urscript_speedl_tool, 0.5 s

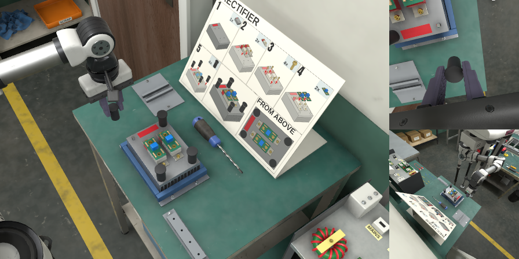R -200 775 645, 0 100 0, -83 0 -56, 25. Base. Camera 906, 0 80 60, 100 0 0

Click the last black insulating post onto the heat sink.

speedl(in_tool([0.102, -0.021, 0.035, 0.00, 0.00, 0.00]), a=5)
rq_move(215)
set_base([0.000, 0.000, 0.000])
